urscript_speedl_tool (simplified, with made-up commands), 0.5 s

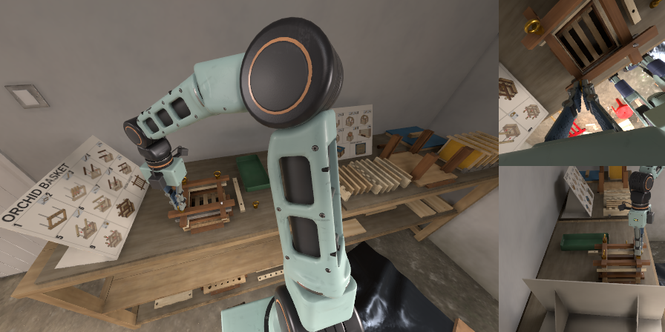R -238 462 351, 0 100 0, 99 0 -14, 5. Base. Camera 630, 0 64 77, 100 0 0

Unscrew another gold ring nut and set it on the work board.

speedl(in_tool([0.000, 0.000, 0.000, 0.00, 0.01, -1.57]), a=5)
rq_move(181)
set_base([0.000, 0.000, 0.000])
